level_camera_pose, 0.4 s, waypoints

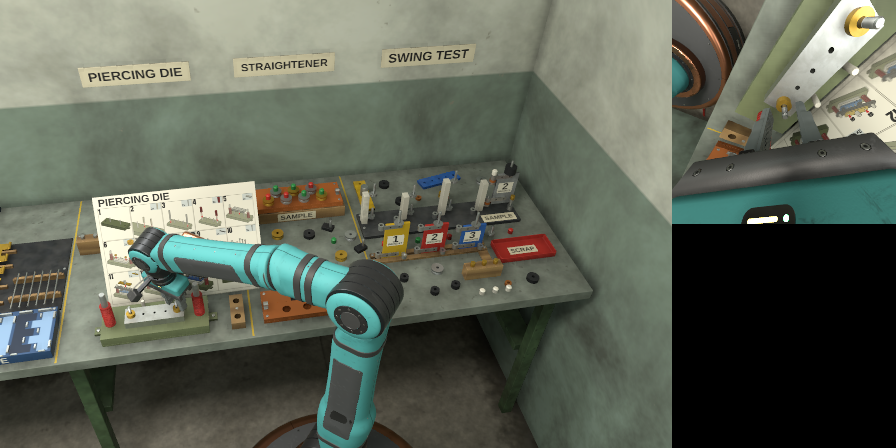R -369 1221 1048, 8 99 15, -88 0 48, 33. Base. Camera 1300, 2 67 75, 100 -3 0
R408805512508599515412500548033 B500500500

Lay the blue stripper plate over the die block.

R412781516509598516412500548033
